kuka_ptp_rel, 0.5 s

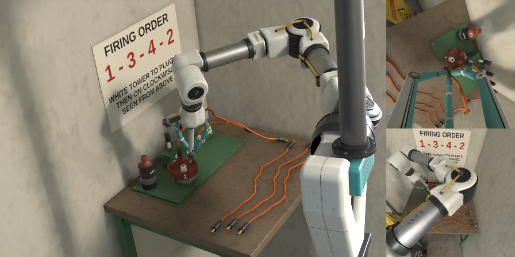R joints 114 58 -110 104 -103 87 -68, 562 -340 168, 27 -29 -92, 33 -87 37, 10, tips 0 -16 198, 10 1 198, -9 0 199. Torso joints 357. Base. Camera -255 1058 1125, 44 -76 -48, -89 -43 -13

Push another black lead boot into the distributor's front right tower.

PTP_REL {A1 -0.54, A2 -5.04, A3 -4.94, A4 -5.15, A5 -6.64, A6 1.64, A7 -4.70}
GRIP(0.0)
SET_middle({middle_x 0.5, middle_y 1.0, middle_z 0.0})
